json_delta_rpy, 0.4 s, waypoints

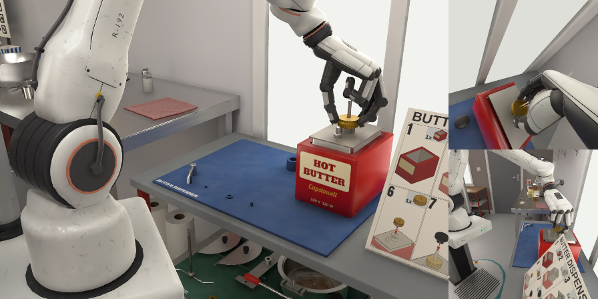R 674 217 215, 0 1 -100, 86 -51 0, 39, tips 21 36 176, 34 97 178, 9 95 177, -15 61 79, -31 59 72. Base. Camera 69 -598 552, 32 86 -39, 94 -35 -3

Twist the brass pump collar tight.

{"arm": {"position": {"x": -1.6, "y": 3.5, "z": -0.1}, "rotation": {"roll": -0.8, "pitch": 0.3, "yaw": -40.6}, "grip": 0.18, "thumb": {"thumb_x": 2.7, "thumb_y": 16.3, "thumb_z": -3.3}, "index": {"index_x": -1.9, "index_y": -10.2, "index_z": -2.5}, "middle": {"middle_x": -0.3, "middle_y": -7.3, "middle_z": -2.2}, "ring": {"ring_x": 0.0, "ring_y": -0.2, "ring_z": -0.1}, "little": {"little_x": 0.7, "little_y": -0.1, "little_z": 0.0}}, "base": {"forward": 0.1, "left": -0.1, "turn_left": 0.0}}
